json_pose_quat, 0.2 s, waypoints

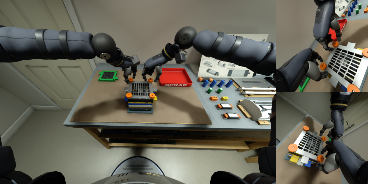R 499 -67 154, 0 -1 -100, 20 98 0, 22, tips 15 21 124, 15 73 125, 6 43 74, -10 40 66, -22 39 59. L 501 36 154, 0 0 -100, -85 53 0, 22, tips 15 -21 125, 15 -72 125, 6 -43 74, -10 -40 66, -22 -39 60. Base. Head 0 48. Camera 129 0 466, 67 0 -74, 0 -100 0
{"right": {"position": [0.499, -0.067, 0.154], "rotation": [0.002, 0.098, 0.995, -0.003], "gripper": 0.022, "thumb": [0.015, 0.021, 0.124], "index": [0.015, 0.073, 0.125], "middle": [0.006, 0.043, 0.074], "ring": [-0.010, 0.040, 0.066], "little": [-0.022, 0.039, 0.059]}, "left": {"position": [0.501, 0.036, 0.154], "rotation": [0.000, -0.485, 0.874, 0.003], "gripper": 0.022, "thumb": [0.015, -0.021, 0.125], "index": [0.015, -0.072, 0.125], "middle": [0.006, -0.043, 0.074], "ring": [-0.010, -0.040, 0.066], "little": [-0.022, -0.039, 0.060]}, "base": [0.000, 0.000, 0.000], "head": [-0.002, 0.837]}

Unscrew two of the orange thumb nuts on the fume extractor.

{"right": {"position": [0.499, -0.067, 0.155], "rotation": [0.001, 0.278, 0.961, 0.002], "gripper": 0.021, "thumb": [0.016, 0.021, 0.124], "index": [0.015, 0.072, 0.125], "middle": [0.007, 0.043, 0.074], "ring": [-0.010, 0.041, 0.065], "little": [-0.021, 0.039, 0.059]}, "left": {"position": [0.503, 0.036, 0.155], "rotation": [-0.002, -0.318, 0.948, -0.001], "gripper": 0.021, "middle": [0.006, -0.044, 0.074], "ring": [-0.010, -0.040, 0.065], "little": [-0.021, -0.039, 0.060]}, "head": [-0.003, 0.837]}
